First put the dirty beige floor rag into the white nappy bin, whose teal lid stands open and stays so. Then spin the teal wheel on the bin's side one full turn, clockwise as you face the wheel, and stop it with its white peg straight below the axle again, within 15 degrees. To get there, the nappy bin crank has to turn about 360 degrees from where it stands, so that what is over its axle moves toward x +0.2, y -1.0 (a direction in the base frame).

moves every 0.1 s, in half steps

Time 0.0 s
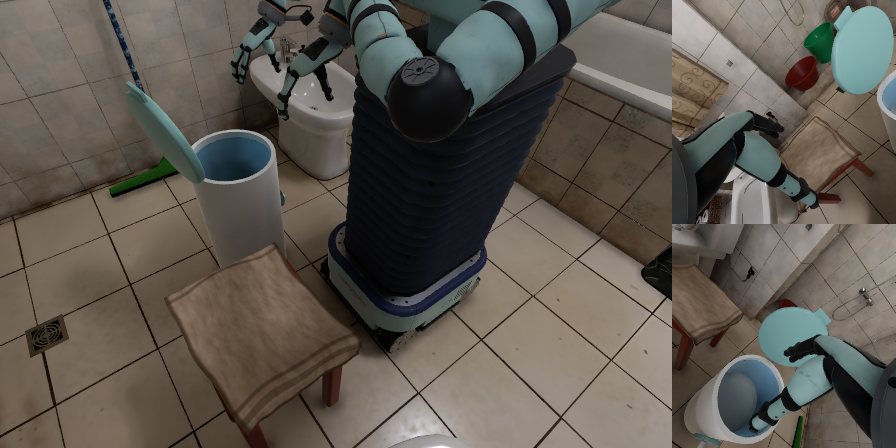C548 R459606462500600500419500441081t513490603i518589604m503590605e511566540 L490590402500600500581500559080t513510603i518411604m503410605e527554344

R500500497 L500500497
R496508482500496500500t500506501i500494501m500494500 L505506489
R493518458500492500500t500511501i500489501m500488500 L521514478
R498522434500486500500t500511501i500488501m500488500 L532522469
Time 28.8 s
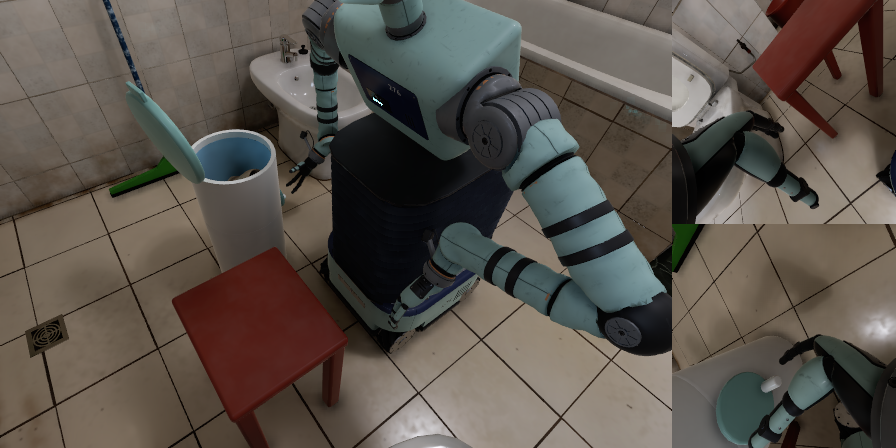C548 R465726504430515430492595529081t508478597i518570605m503621592e496625525 L546684352510599508580487558080t513510603i518411604m503410605e601608307

Rm500505497
Rm500506496
R495500496
R476500475m500504497
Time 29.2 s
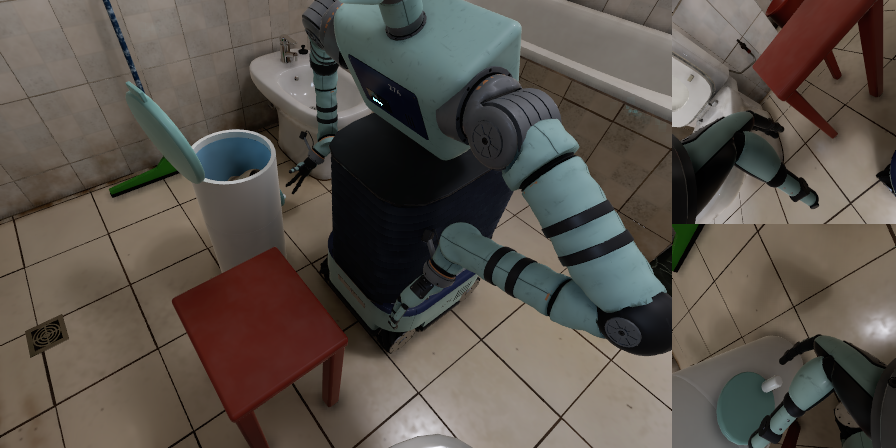C548 R464726503430515430492595529081t508477597i518570605m503628587e496625525 L546684352510599508580487558080t513510603i518411604m503410605e601608307

R457500457
R460504453
R475508460
R498512469
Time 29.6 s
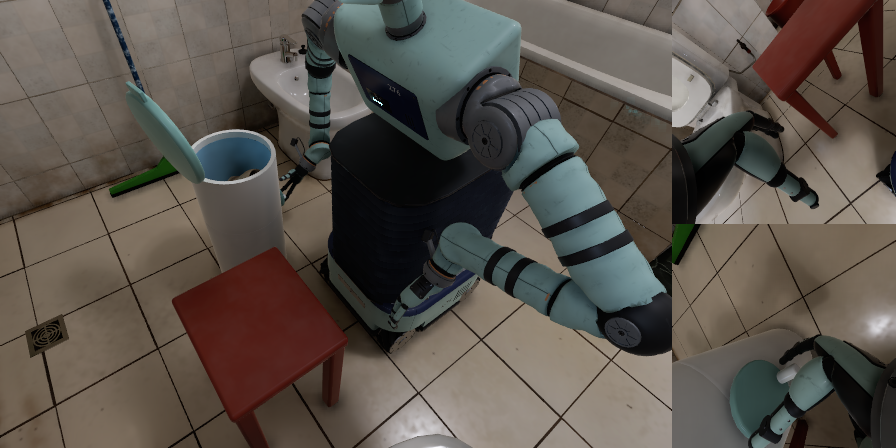C548 R457727494430515430492596528081t508477597i518570605m503629586e493626524 L546684352510599508580487558080t513510603i518411604m503410605e601608307

R514514473
R524508473
R527502473i500499500
R527494473
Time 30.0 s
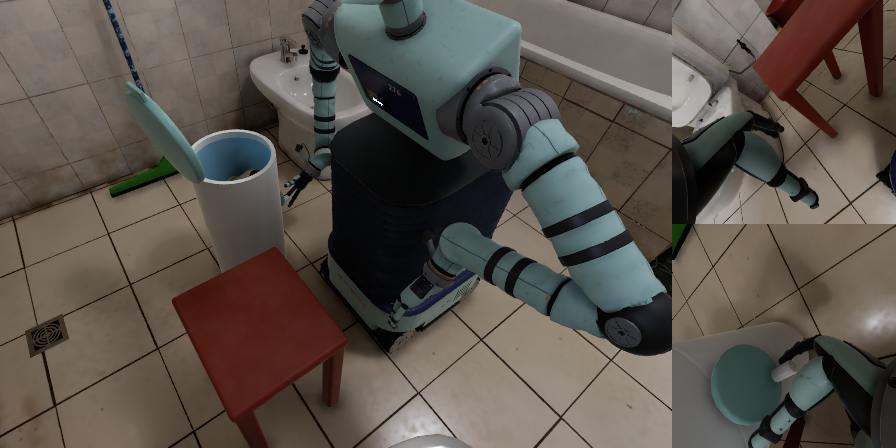C548 R463729488430515430492595529081t508477597i518570605m503629586e496629522 L546684352510599508580487558080t513510603i518411604m503410605e601608307

R526484474i499499501
R522476479
R517472483i498498501
R511466488i498496500
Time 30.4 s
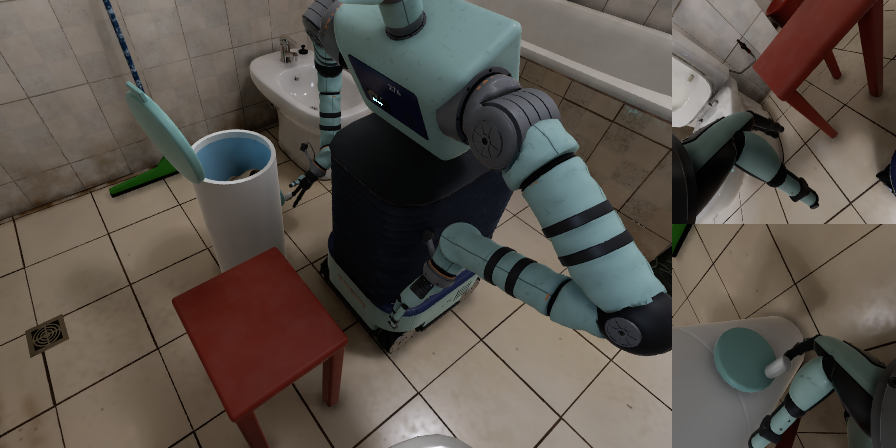C548 R467723484430515431492595529081t508477597i517571606m503629586e499626525 L546684352510599508580487558080t513510603i518411604m503410605e601608307

R507462493i499495499
R501460498i500496498
R494462505i502499498
R487466511i503500498
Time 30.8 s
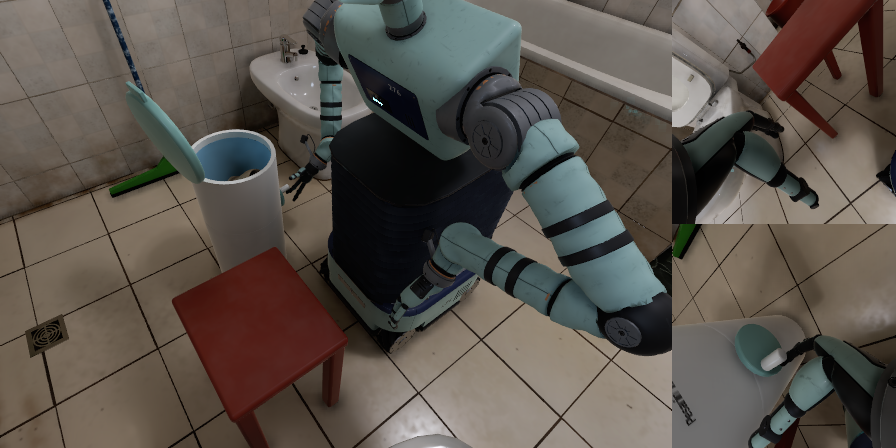C548 R467715484430515430492595529081t508477597i517568604m503629586e500619530 L546684352510599508580487558080t513510603i518411604m503410605e601608307

R482470514i504502500
R479476519i504503501
R475482524i502502502
R473490527i500499502
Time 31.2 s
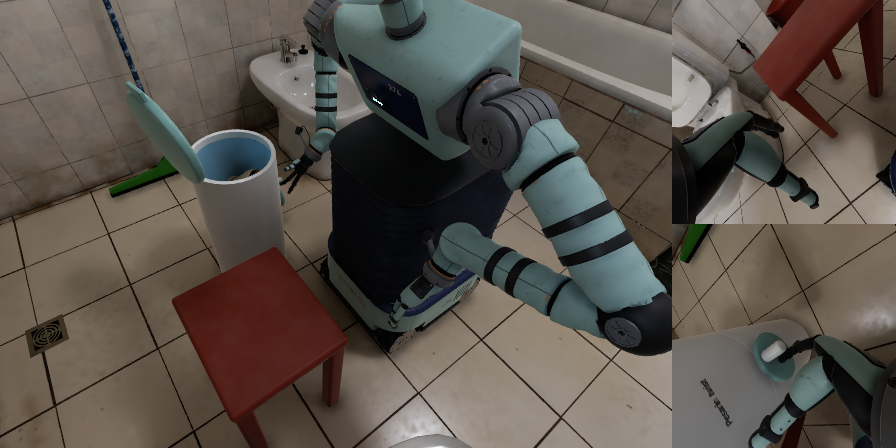C548 R462710489430515430492596528081t508477597i520571605m503629586e497614533 L546684352510599508580487558080t513510603i518411604m503410605e601608307

R471500526i497497502
R472510524i495496501
R474516523i495497500
R478524521i496499499
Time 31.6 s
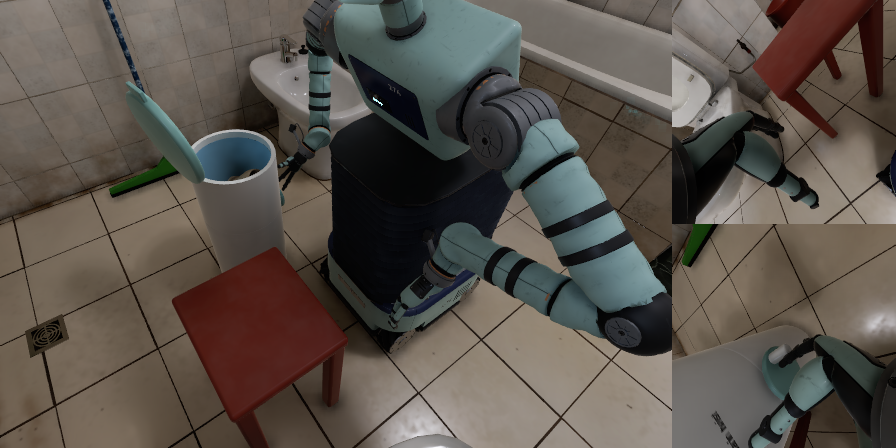C548 R456713494430515430492596528081t508477597i515566606m503629586e493614533 L546684352510599508580487558080t513510603i518411604m503410605e601608307

R481530516i499504498
R489534509i503509498
R495538504i507508498
R501538498i509509497
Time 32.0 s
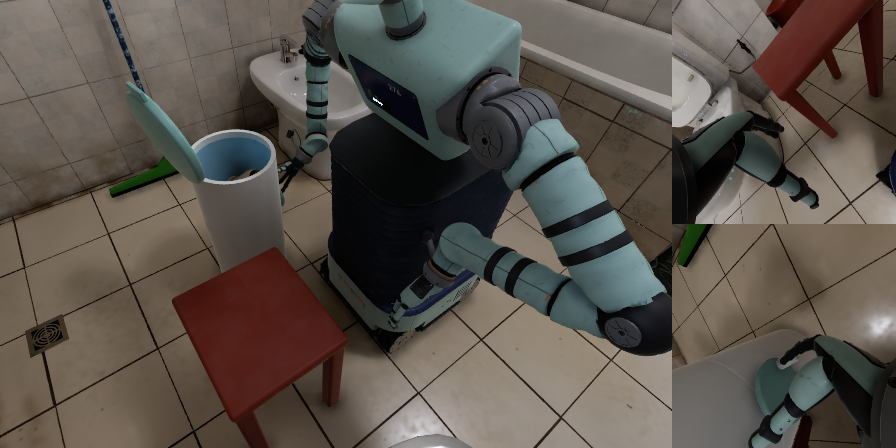C548 R454721496430514430491596528081t508478597i518572604m503629586e491620529 L546684352510599508580487558080t513510603i518411604m503410605e601608307

R506536495i509506498
R514534488i506503500
R517528483i499495503
R513518485i491492503
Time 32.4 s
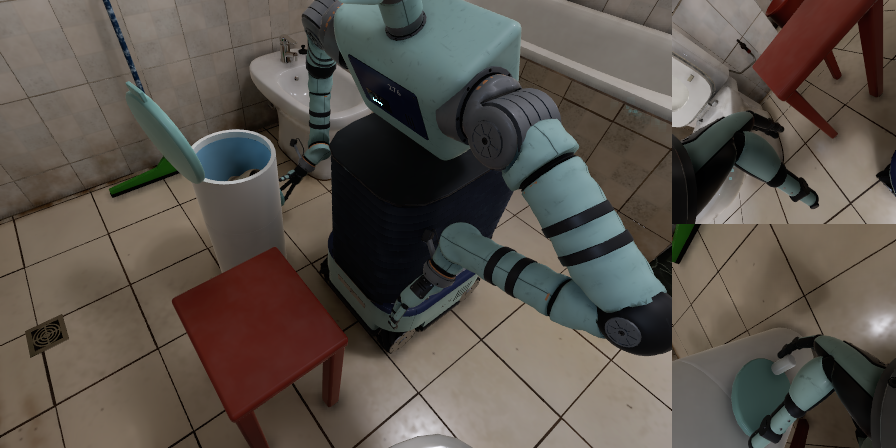C548 R457727494430514430491596528081t508477597i525575605m503629586e493627524 L546684352510599508580487558080t513510603i518411604m503410605e601608307

R510510490i491492503
R510504500i492491502
R511498515i493487500
R522492538i495487499
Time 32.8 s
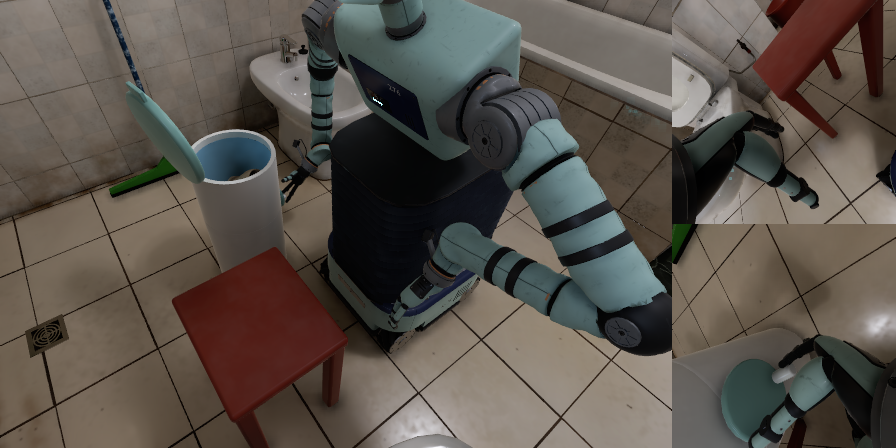C548 R460728495430515430492596528081t508478597i514564607m503629586e494628523 L546684352510599508580487558080t513510603i518411604m503410605e601608307

R534486555i497497498
R542480558i502505499
R546476553i504509499
R538476540i505507500
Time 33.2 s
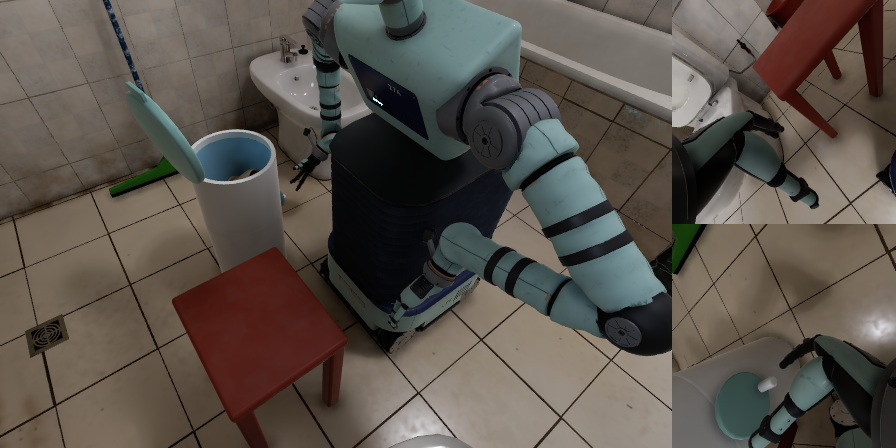C548 R469723507430515430492595529081t508478597i515566605m503629586e498623527 L546684352510599508580487558080t513510603i518411604m503410605e601608307

R524478528
R514486515i502502500
hold
hold
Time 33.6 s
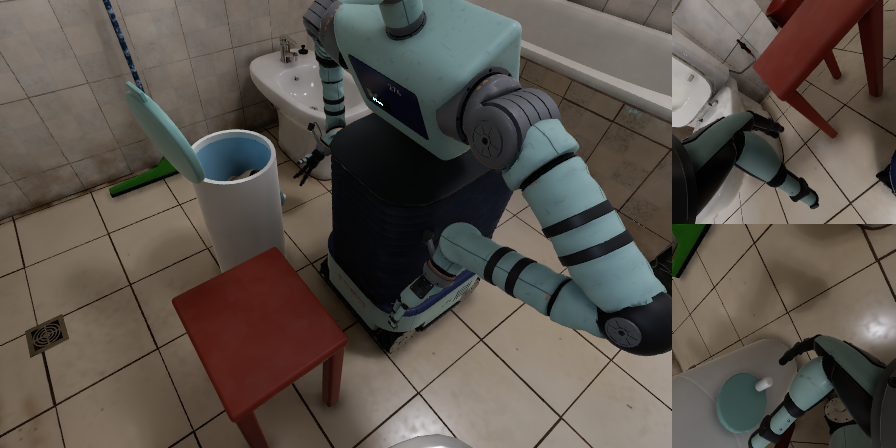C548 R472721510430515430492595529081t508477597i518569605m503629586e500621529 L546684352510599508580487558080t513510603i518411604m503410605e601608307

hold
hold
hold
hold
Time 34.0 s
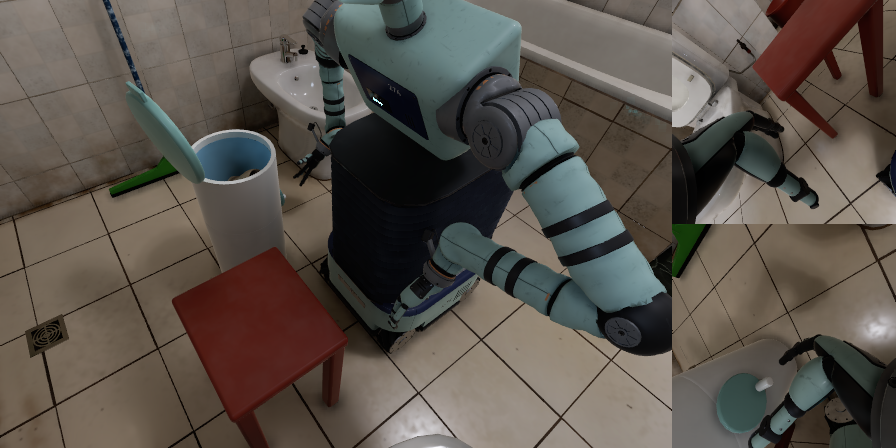C548 R472721510430515430492595529081t508477597i518569605m503629586e500621529 L546684352510599508580487558080t513510603i518411604m503410605e601608307

hold
hold
hold
hold
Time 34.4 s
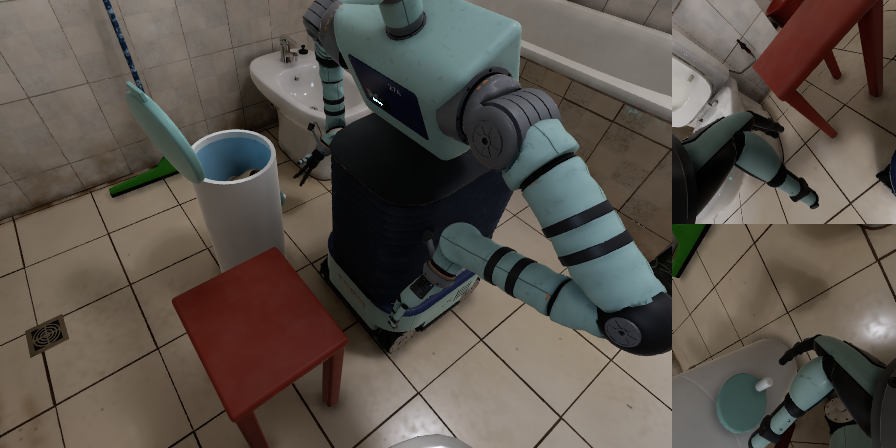C548 R472721510430515430492595529081t508477597i518569605m503629586e500621529 L546684352510599508580487558080t513510603i518411604m503410605e601608307

hold
hold
hold
hold
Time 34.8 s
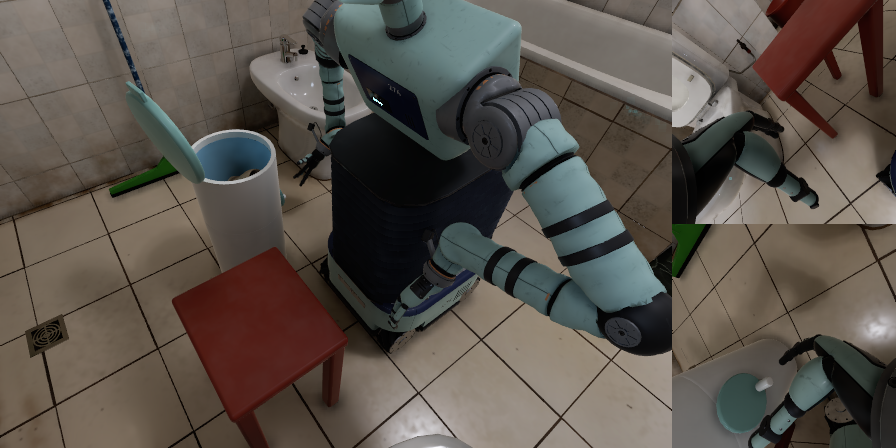C548 R472721510430515430492595529081t508477597i518569605m503629586e500621529 L546684352510599508580487558080t513510603i518411604m503410605e601608307

done
